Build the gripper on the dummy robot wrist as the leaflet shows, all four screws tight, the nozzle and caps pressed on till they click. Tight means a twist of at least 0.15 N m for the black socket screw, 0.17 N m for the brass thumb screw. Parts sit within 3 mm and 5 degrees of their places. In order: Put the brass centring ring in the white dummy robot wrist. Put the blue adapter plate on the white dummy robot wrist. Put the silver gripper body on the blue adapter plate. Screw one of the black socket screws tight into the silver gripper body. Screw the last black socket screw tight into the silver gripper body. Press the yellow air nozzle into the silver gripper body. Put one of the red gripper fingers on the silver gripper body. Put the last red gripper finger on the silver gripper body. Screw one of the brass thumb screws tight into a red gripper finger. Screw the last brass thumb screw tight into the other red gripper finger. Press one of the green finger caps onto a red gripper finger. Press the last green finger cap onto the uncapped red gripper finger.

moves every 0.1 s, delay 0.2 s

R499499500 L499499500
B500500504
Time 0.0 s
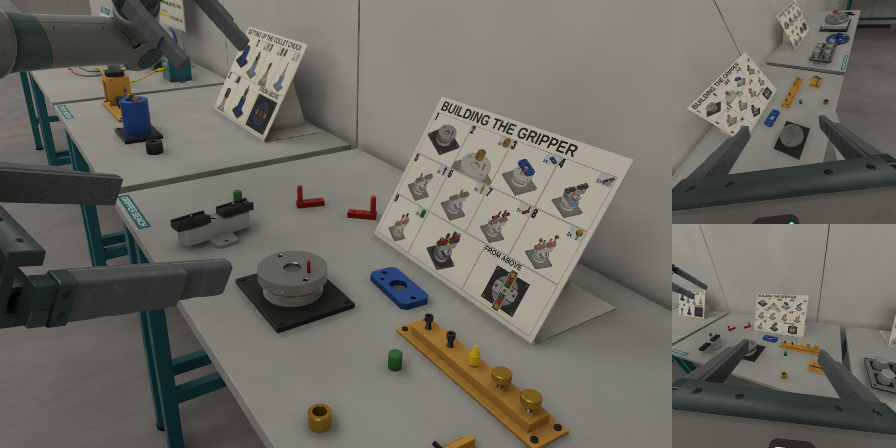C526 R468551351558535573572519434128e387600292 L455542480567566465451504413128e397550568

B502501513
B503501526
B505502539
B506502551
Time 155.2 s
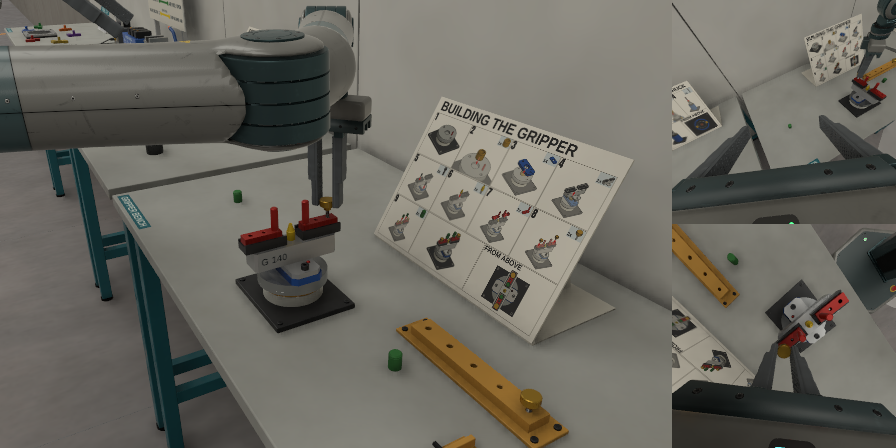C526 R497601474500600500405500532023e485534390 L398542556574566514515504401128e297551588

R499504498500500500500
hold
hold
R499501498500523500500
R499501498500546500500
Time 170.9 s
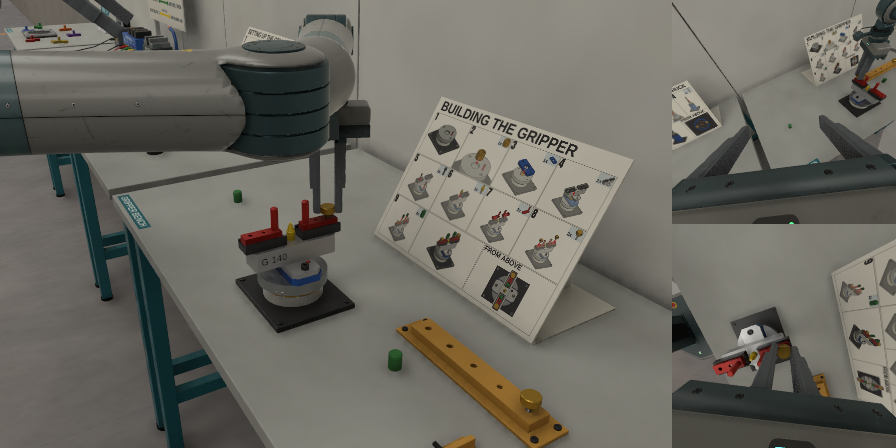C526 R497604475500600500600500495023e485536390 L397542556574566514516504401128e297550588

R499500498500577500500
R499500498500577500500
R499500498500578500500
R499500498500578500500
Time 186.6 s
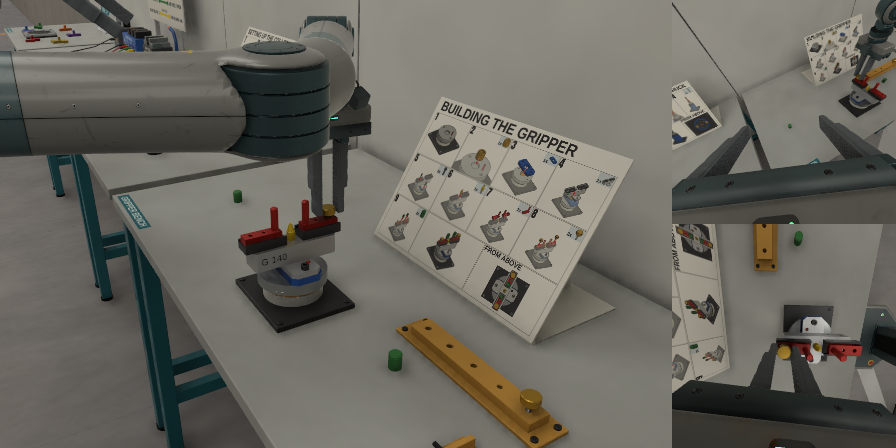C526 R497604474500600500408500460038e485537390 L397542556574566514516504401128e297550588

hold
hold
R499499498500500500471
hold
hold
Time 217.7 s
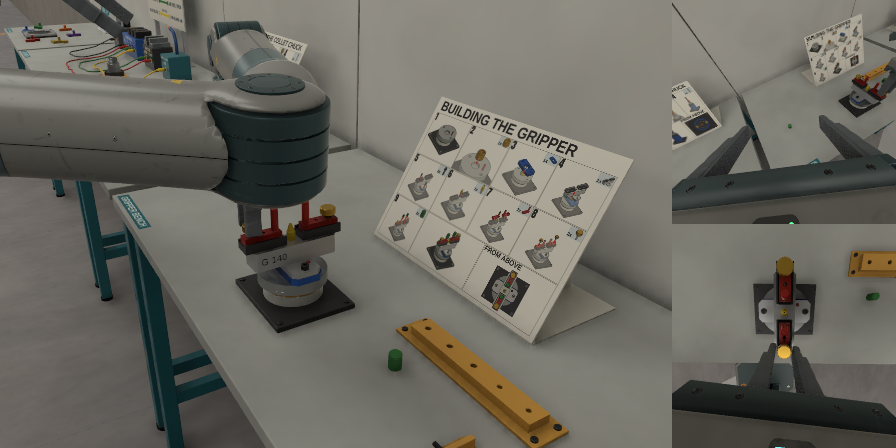C526 R467604457500600500548500412029e485541374 L398542556574566514515504401128e297550588

R499499499500423500500
R499499498500423500500
R500500498500423500500
R500500498500423500500
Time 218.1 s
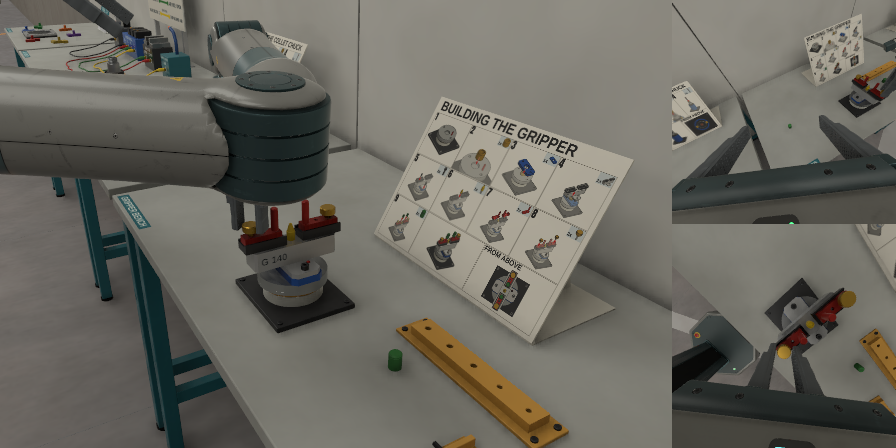C526 R467604457500600500597500477029e485541374 L398542556574566514516504401128e296550588

R500500499500423501500e501497499
R500499499500422501500 Le505504501
R500499499500422501500
R499498499501422500500
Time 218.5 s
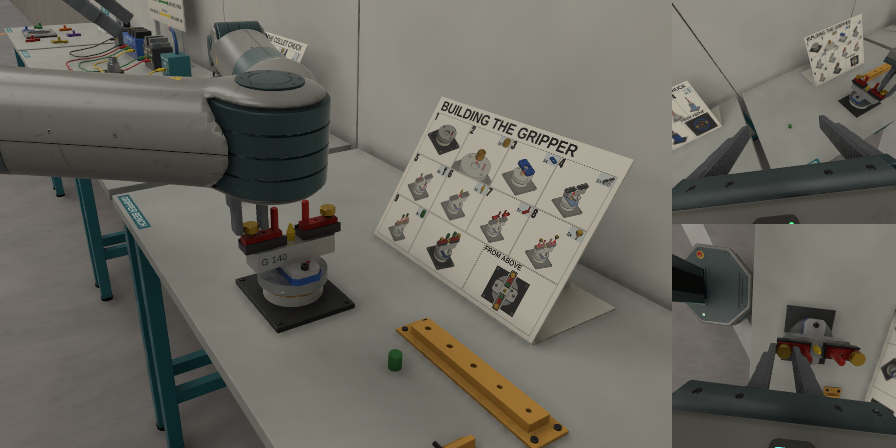C526 R467604457500600500583500556029e485540374 L398543556574566514515504401128e296550588

R499499499501423500500
R499499499501423500500
R500499499500423500500
R500499499500423500500
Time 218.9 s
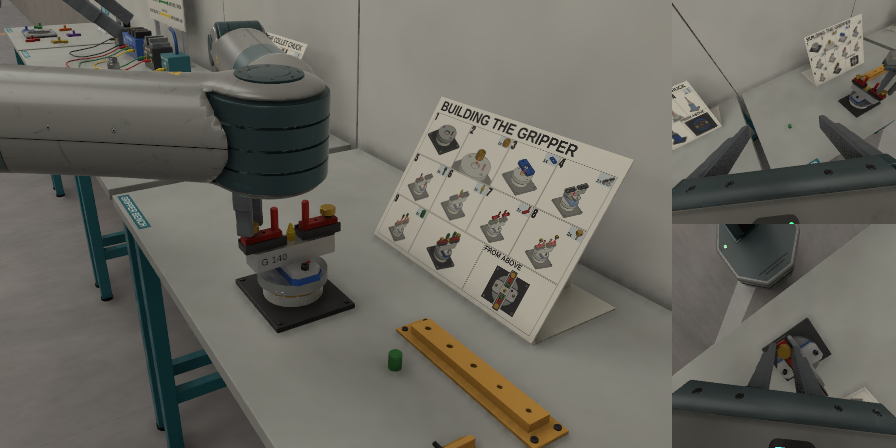C526 R467604457500600500513500599029e485539374 L397542556574566514515504401128e297550588

R499499499500423500500
R499499499500422500500e500499502
R499500499500423500500
R500500499500428500500
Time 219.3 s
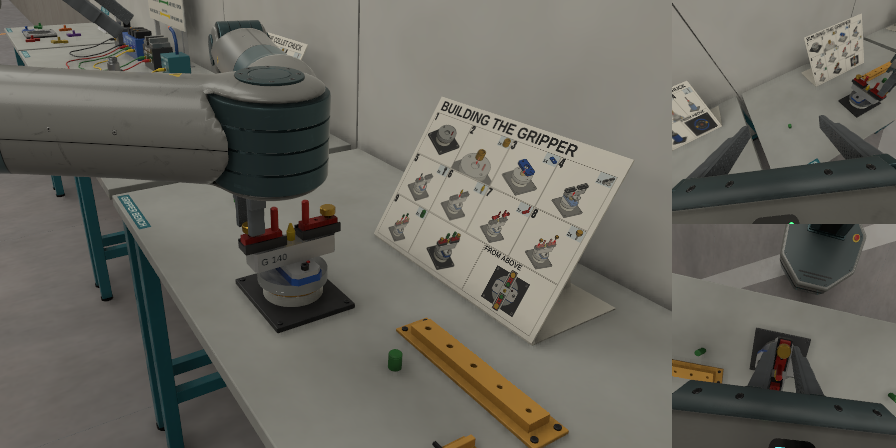C526 R467604457500600500436500576029e485540374 L398542556574566514515504401128e297550588

R500500498500437500500
R500499498500456500500
hold
R499499499
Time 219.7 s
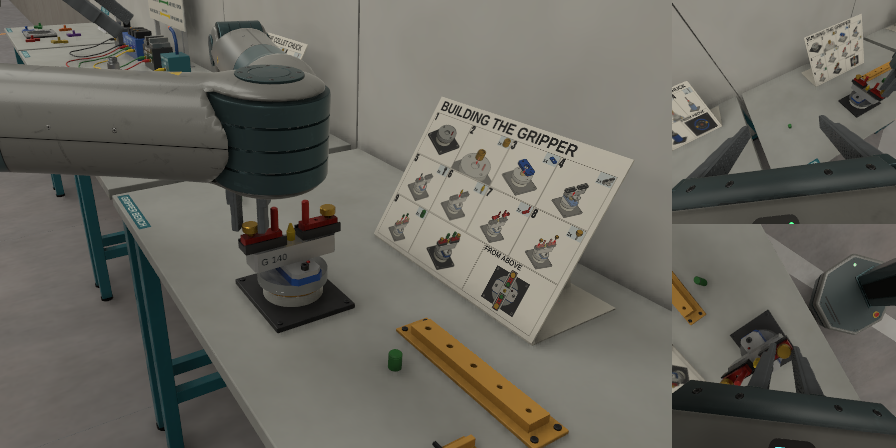C526 R467604457500600500401500511029e485539374 L398542556574566514515504401128e297550588

R499499499501497500471
hold
hold
hold
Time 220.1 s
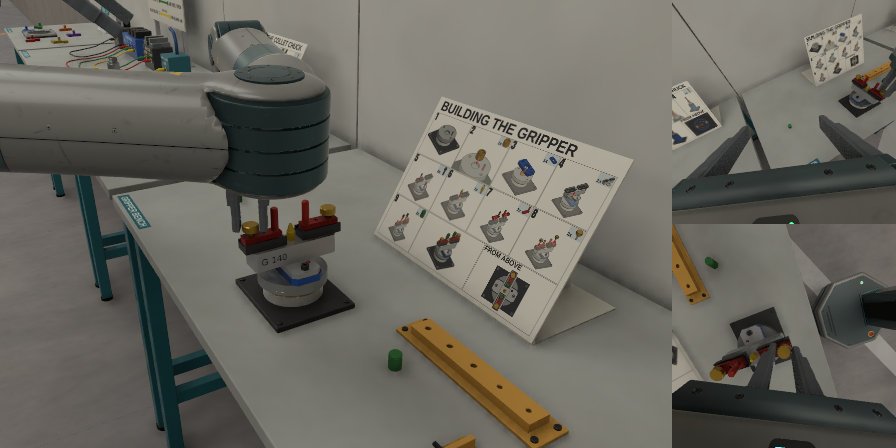C526 R467604457500600500400500497024e485539374 L398542556574566514515504401128e297550588

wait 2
R499500499500523500500e500499502
R500500499500547500500
R500500499500567500500
R500500499500574500500e500501502
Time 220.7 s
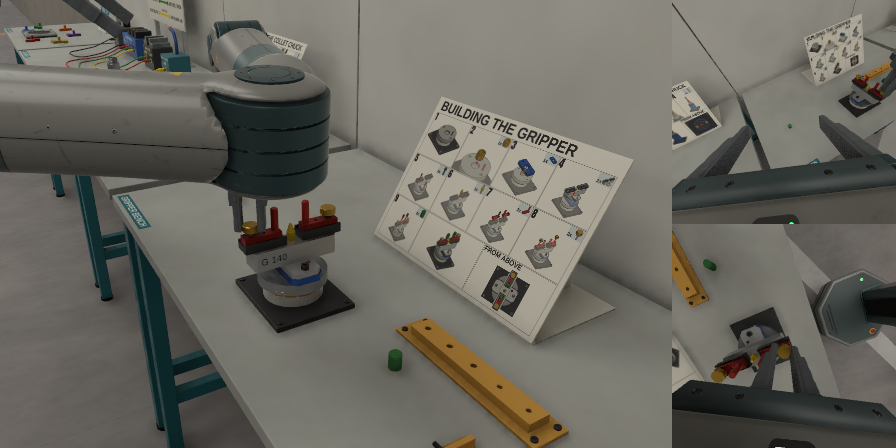C526 R467604457500600500400500506023e485539374 L398542556574566514516504401128e297550588

R499500498500576500500
R499500498500577500500
R499500498500577500500
R499500499500577500500e500501502
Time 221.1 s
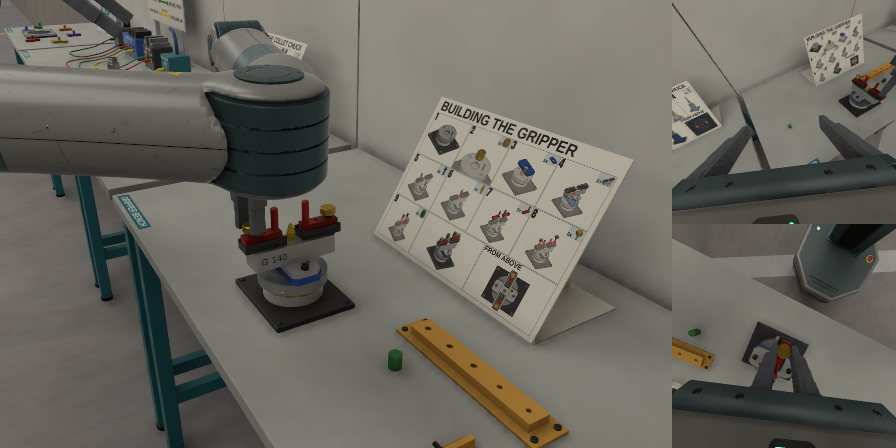C526 R467604457500600500434500575023e485539374 L397542556574566514515504401128e297550588

R499500499500577500500
R499500499500578500500
R499500499500578500500
R499500499500578500500e500502501
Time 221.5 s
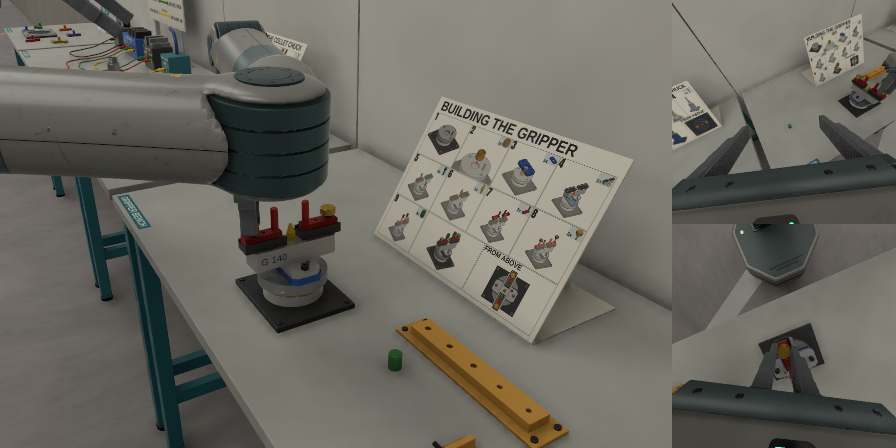C526 R467604457500600500511500599023e485540374 L398542556574566514515504401128e297550588

R499500499500577500500
R499500499500577500500
R499500499500577500500
R499500499500577500500e500502501
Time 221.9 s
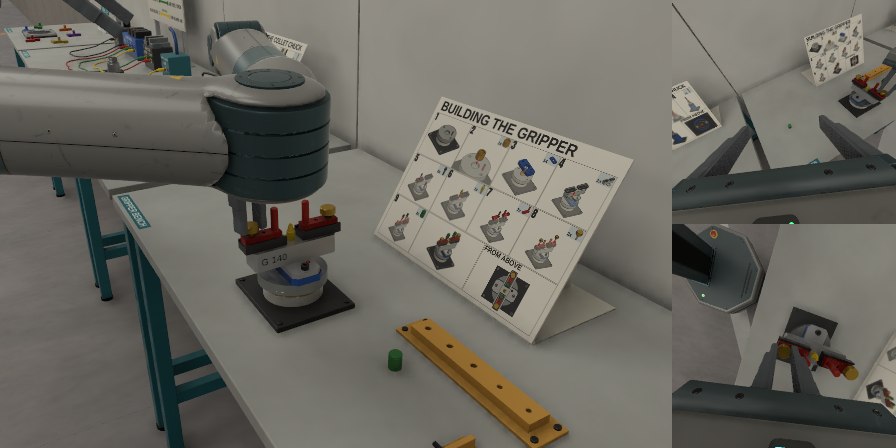C526 R467604457500600500581500558023e485540374 L398542556574566514515504401128e297550588

R500500499500577500500
R500500499500578500500
R500500499500578500500e500501501
R500500499500578500500
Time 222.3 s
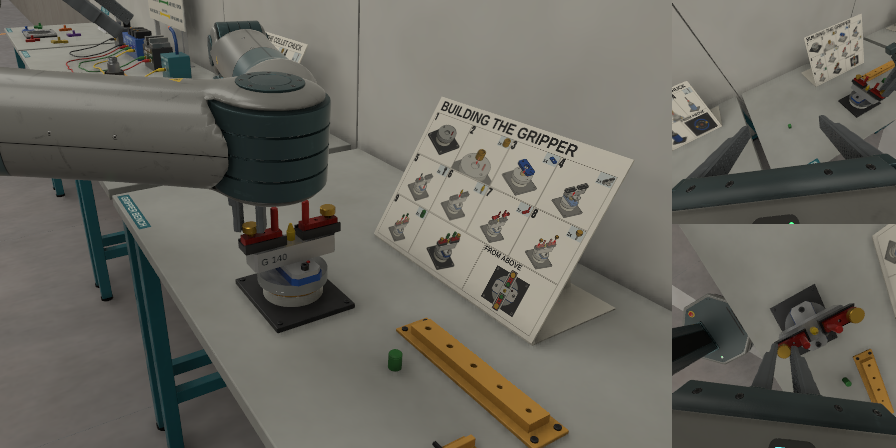C526 R467604457500600500598500479023e485541374 L398542556574566514515504401128e297550588

R500500499500577500500
R500500499500577500500
R500500499500577500500e500502501
R500500499500578500500
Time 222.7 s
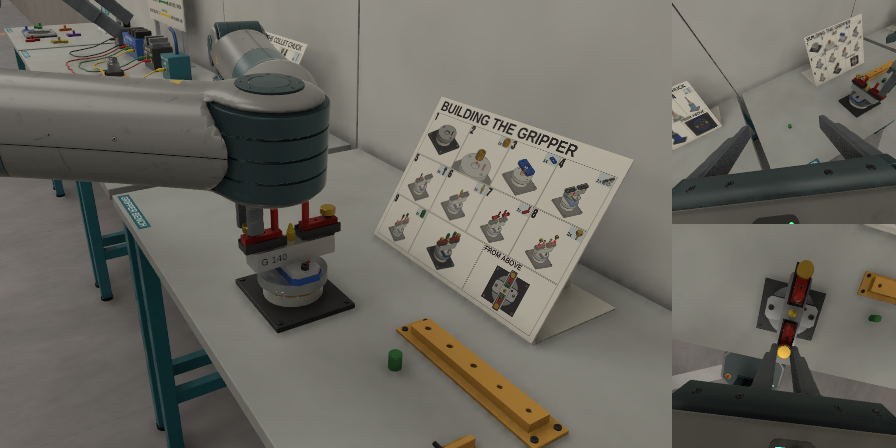C526 R467604457500600500550500413023e485541374 L397542556574566514515504401128e297550588

R500500499500578500500
R500500499500577500500
R500500499500572500500e500500502
R500500499500563500514
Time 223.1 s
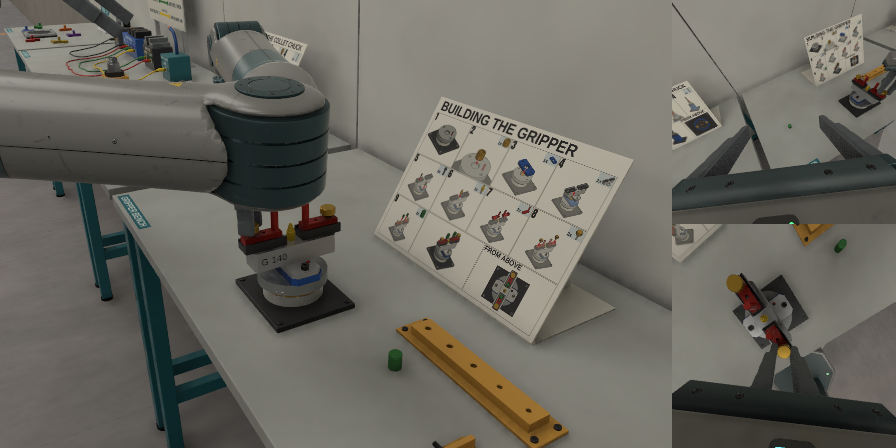C526 R467604457500600500469500405023e485542374 L397542556574566514515504401128e297550588

R500500499500544500506
R499500499500521501500
R499499498500487500500
R499499498500457500500
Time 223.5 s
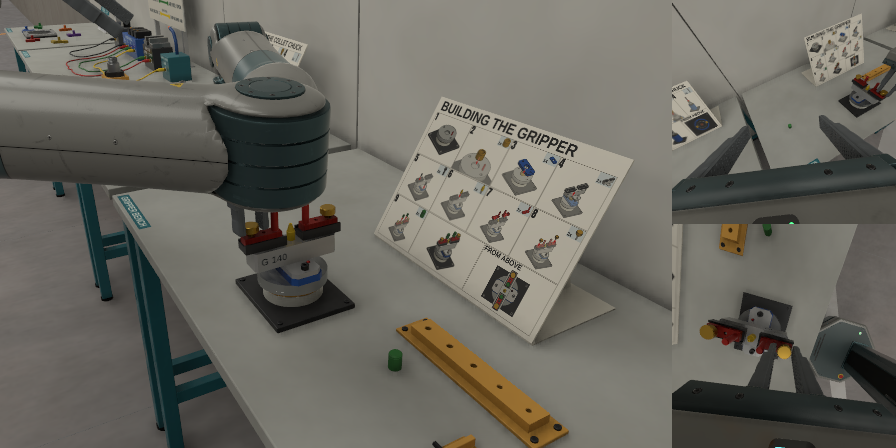C526 R467604457500600500418500442029e485542374 L398542556574566514515504401128e297551588

R499499498500436500500
R500499499500427500500
R499499499500424500500
R499499499500423500500e500498502
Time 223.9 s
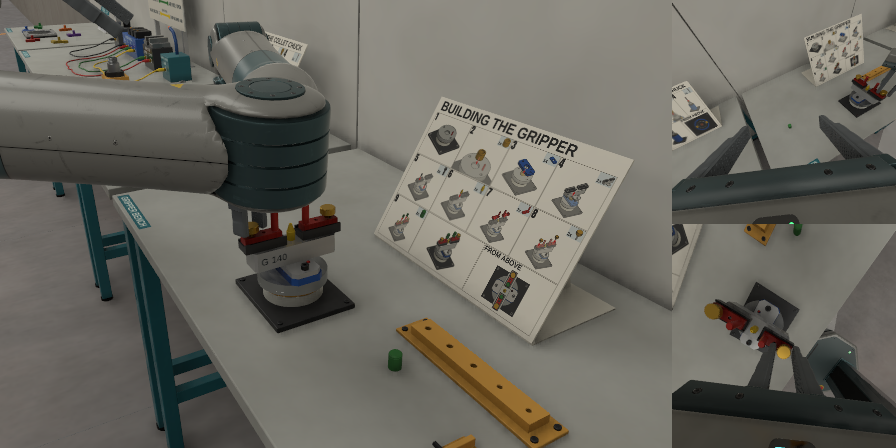C526 R467604457500600500449500414029e485542374 L398542556574566514515504401128e297550588

R499499499500422500500
R500499499501422500500
R500500499501423500500
R500500499501423500500e500497501
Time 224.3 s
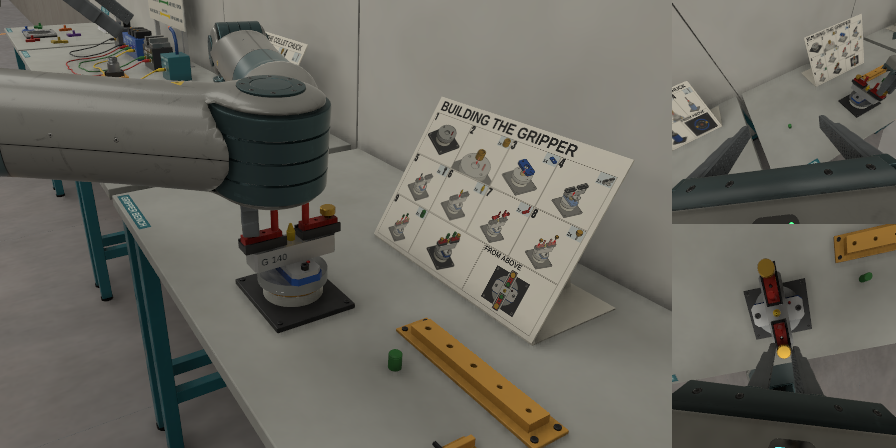C526 R467604457500600499529499404029e485542374 L398542556574566514516504401128e297550588

R500499499500423500500
R500499499500423500500
R499499498500423500500
R499499498500422500500
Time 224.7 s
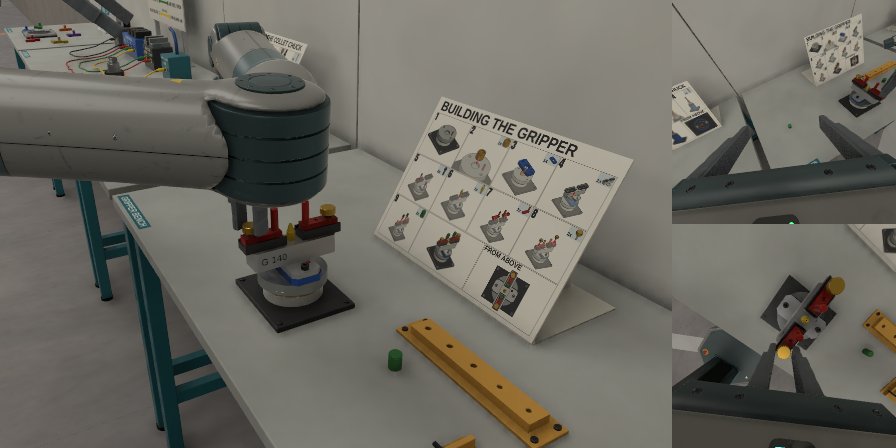C526 R467604457500600500590500457029e485541374 L398543556574566514515504401128e297550588

R499499498500422500500
R500499499500422500500e500498501
R500499499500423501500
R500499499500423501500
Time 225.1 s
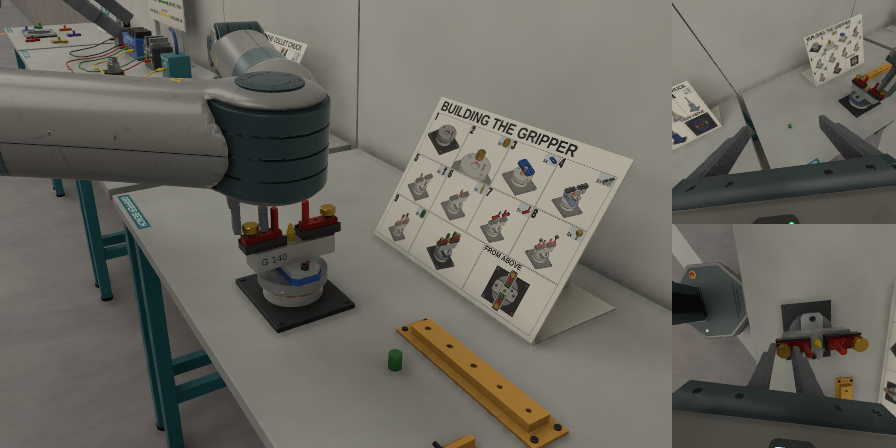C526 R467604457500600500592500539029e485541374 L398542556574566514515504401128e297550588

R499499499500423501500
R499499499501423500500
R499499499501423500500e500498501
R500499499501422500500
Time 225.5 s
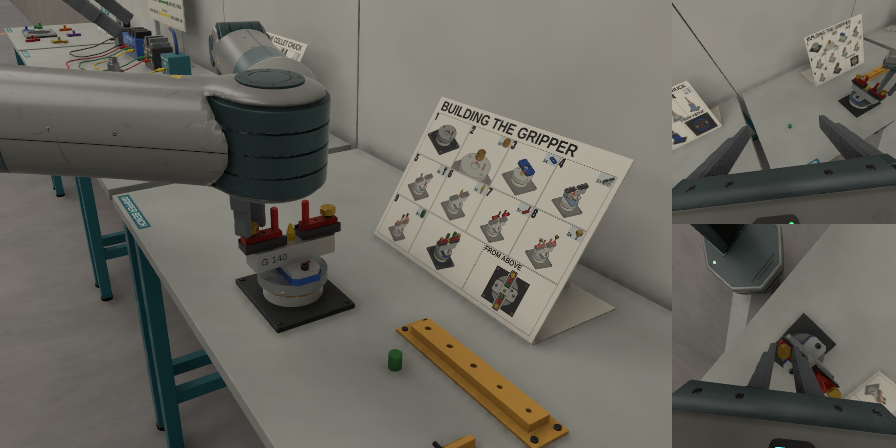C526 R467604457500600500534501594029e485540374 L398542556574566514516504401128e296550588

R500499498500422500500
R500499499500425500500
R499500499500437500500
R499500499500453500500
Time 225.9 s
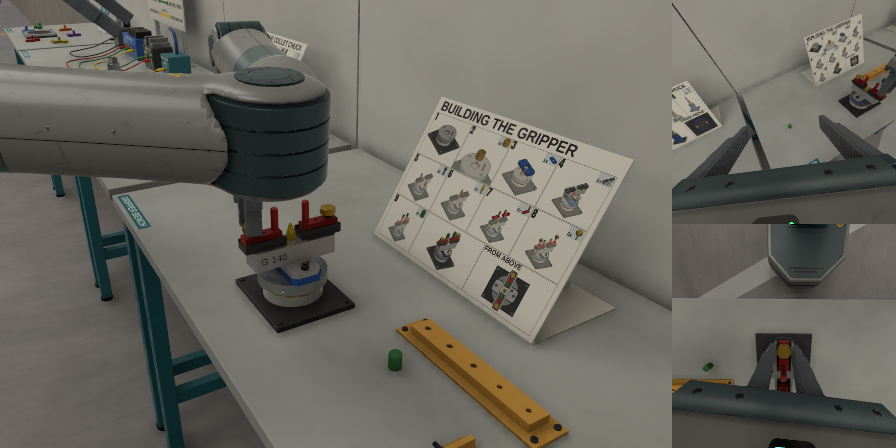C526 R467604457500600500452500588029e485540374 L398542556574566514515504401128e297550588

R499500499500472500500
R499499498500486500500
hold
R500499498500499500471
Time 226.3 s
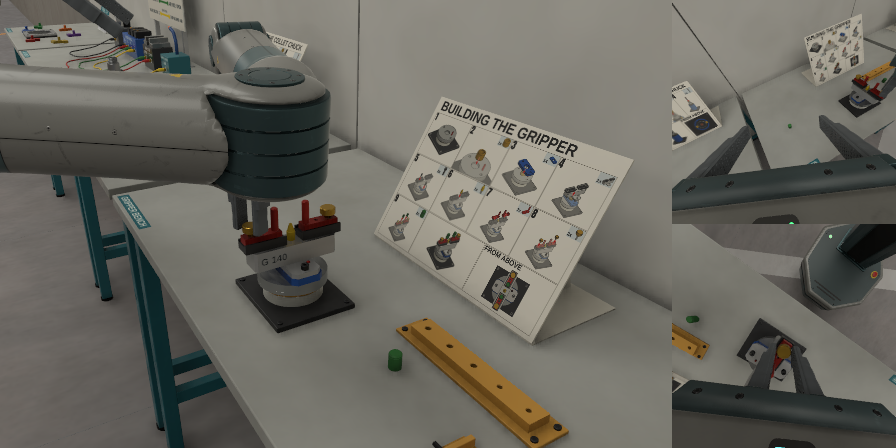C526 R467604457500600500416500554029e485540374 L398542556574566514515504401128e297550588

R500499499
hold
hold
hold
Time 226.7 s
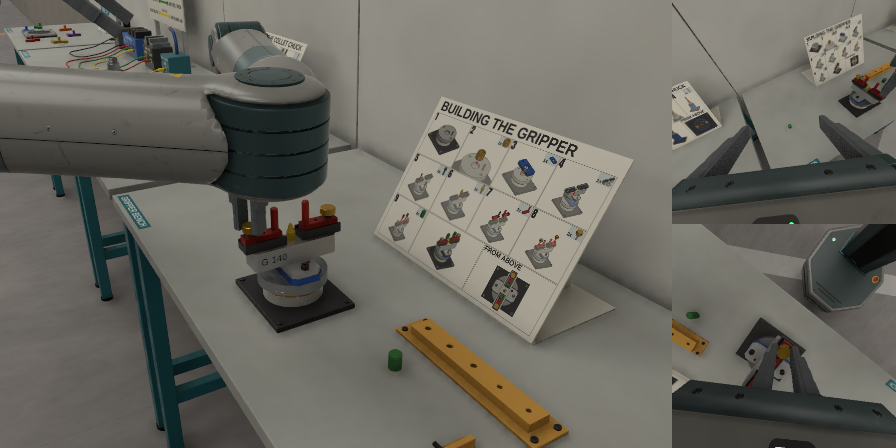C526 R467604457500600499415500552023e485540374 L397542556574566514515504401128e297550588

hold
R500499499500523500500e500498501
R500499499500546500500
R500499499500566500500
R500499499500574499500
R500499499500576499500e500501501
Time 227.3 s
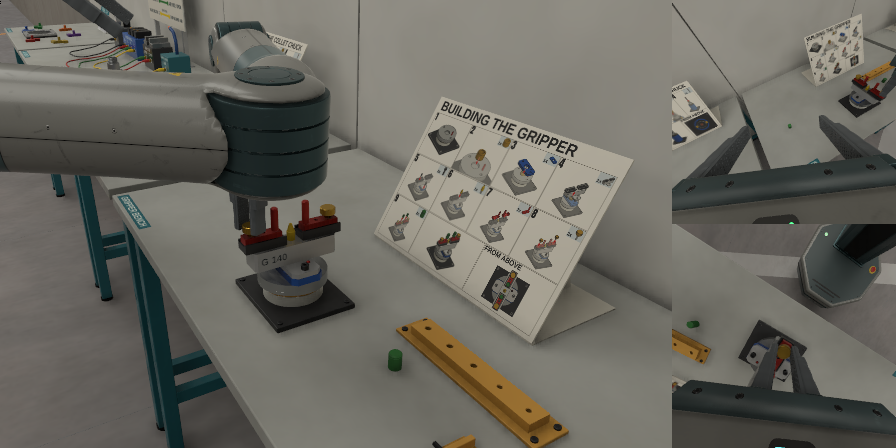C526 R467604457499600499425500566023e485539374 L398542556574566514516504401128e296550588

R500499499500577499500 Le505503501
R500499499500577500500e500499502
R500499499500578500500
R500499499500578500500
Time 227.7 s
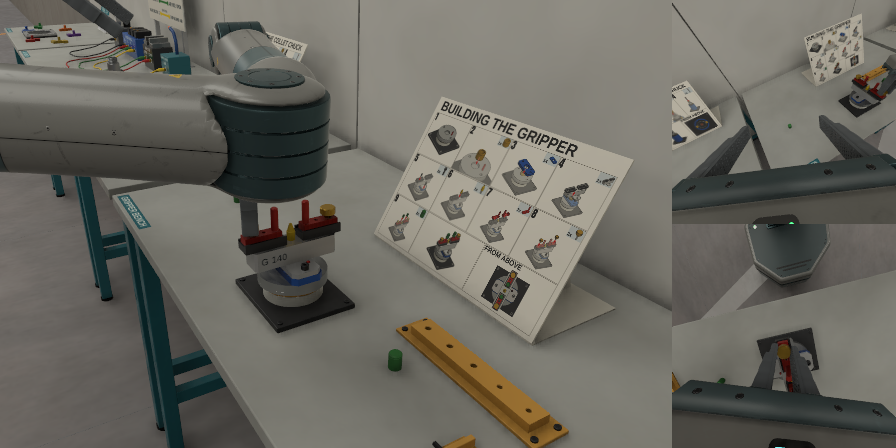C526 R467604457499600500496500600023e485540374 L398542556574566514516504401128e296550588

R500499499499578500500
R500499499499577500500
R500499499499577500500e500501503
R500499498499577500500
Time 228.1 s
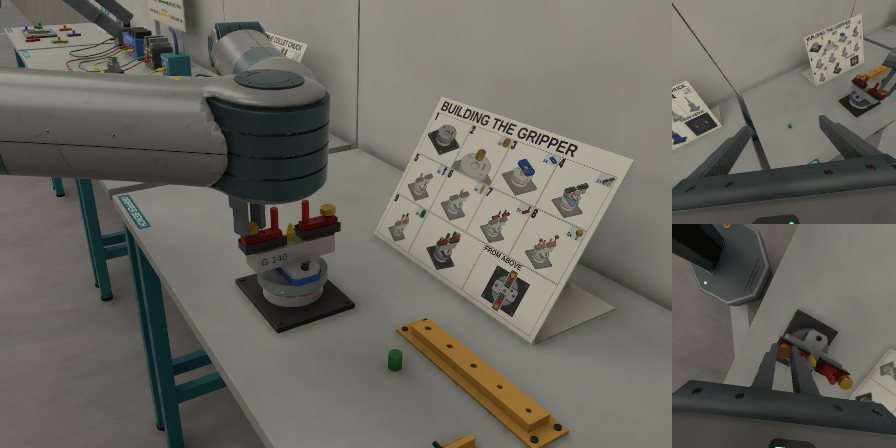C526 R467604457500600500571500570023e485540374 L397542556574566514515504401128e297550588

R500499498499577500500
R500499498500578500500
R500499498500578500500e500500501
R500499498500578500500
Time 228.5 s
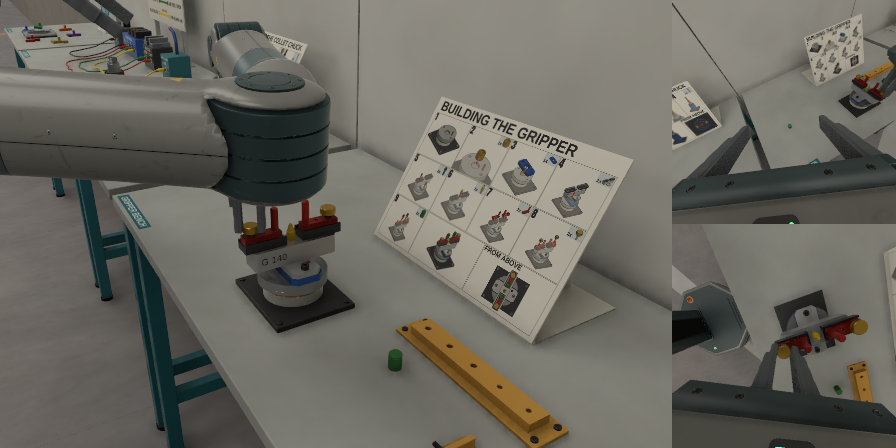C526 R467604457500600500600500494023e485541374 L398542556574566514516504401128e297550588

R500499498500577500500
R500499498500577500500
R499499498500577500500
R499499499500578500500e500501502
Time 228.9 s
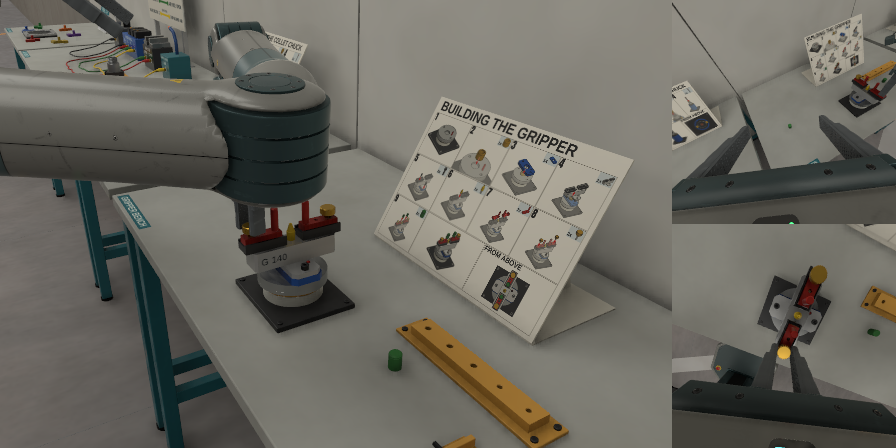C526 R467604457500600500563500422023e485541374 L397542556574566514516504401128e297550588

R500499499500578500500
R500499499500577500500
R500499499500572500500
R499499499500552500500
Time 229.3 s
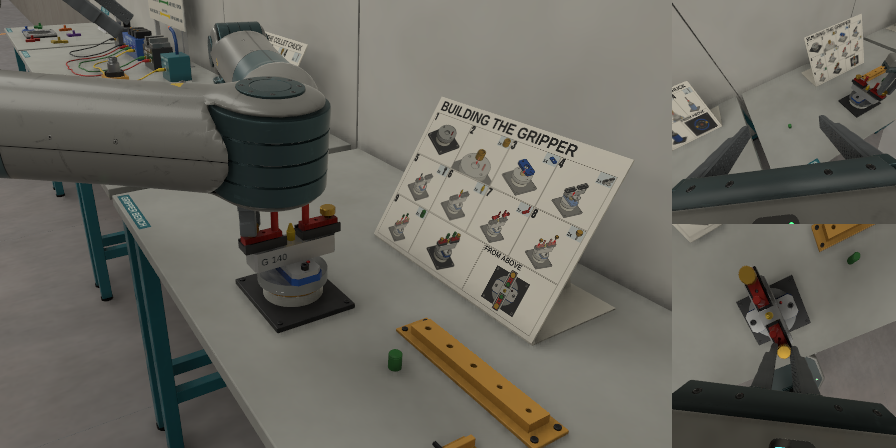C526 R467604457500600500486500401024e485542374 L398542556574566514515504401128e297550588

R499499499500531500500
hold
hold
hold
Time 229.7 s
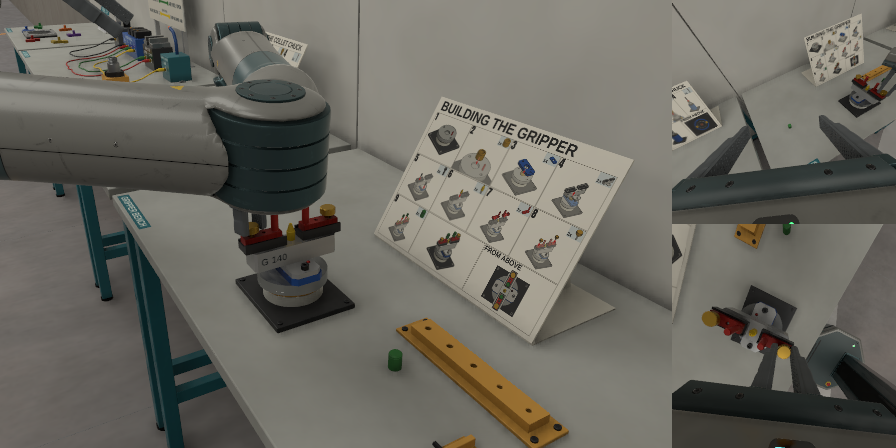C526 R467604457500600500431500428024e485543374 L398542556574566514515504401128e297550588

hold
R500499499500501500514
R500499499500501500506
hold
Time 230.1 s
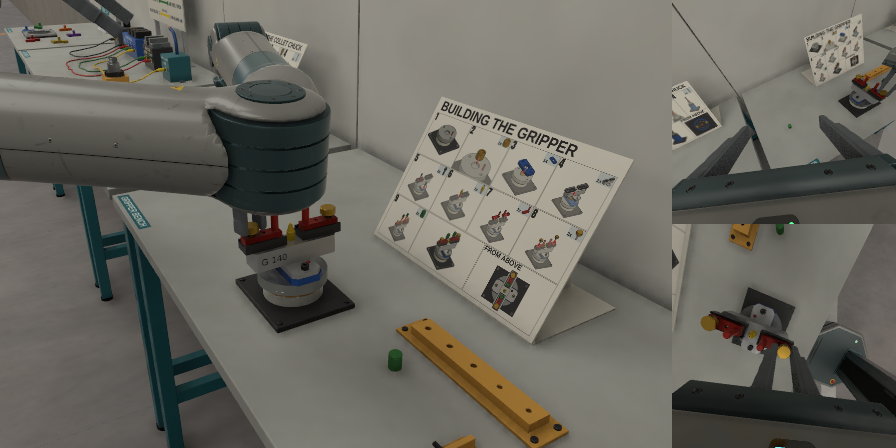C526 R467604457500600500428500430023e485543374 L398542556574566514515504401128e297550588

hold
hold
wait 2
R499494498
R499487498
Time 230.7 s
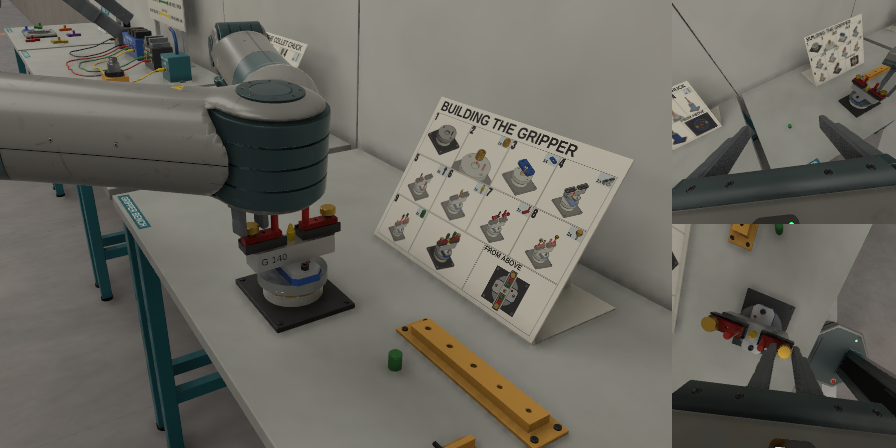C526 R467604457500600500428500431029e485543374 L398542556574566514515504401128e297550588

R501470497
R506457493498499499537e502473500
R522453479494495494500e500464495
R540459465490491489500e498454486
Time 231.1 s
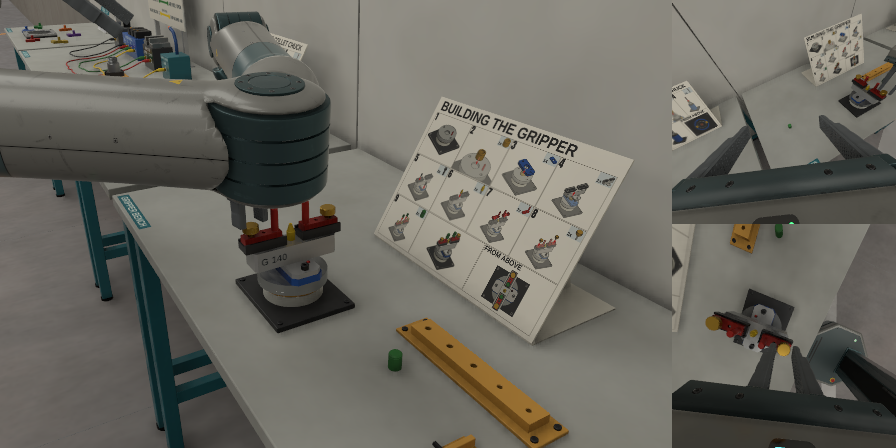C526 R467599457500600500428500431032e485541374 L398542556574566514515504401128e297550588

R555471452486488485500e496453478
R562485444484486482500e494457473
R563501443484486480500e494473473
R561517446484485479500
